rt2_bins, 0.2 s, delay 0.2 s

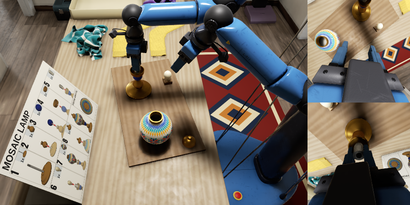R 589 -192 165, 0 0 -100, 19 98 0, 26. L 431 -65 284, 34 -27 -90, -62 -78 0, 56. Base. Camera 545 563 848, -2 -63 -78, -100 4 0

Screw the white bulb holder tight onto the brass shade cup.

0 128 128 128 128 128 128 255 128 128 128 128 128 128 103 128 128 128
